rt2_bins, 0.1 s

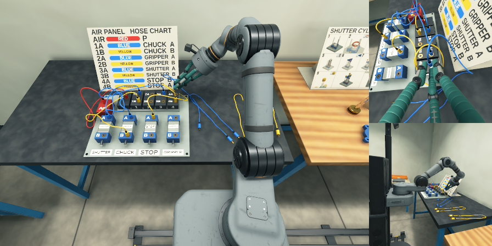R 629 200 114, -5 69 -72, 84 42 34, 16. Base. Head 0 55. Camera 12 169 689, 57 0 -82, 0 -100 0

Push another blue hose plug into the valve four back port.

0 128 128 125 129 128 130 255 128 128 128 128 128
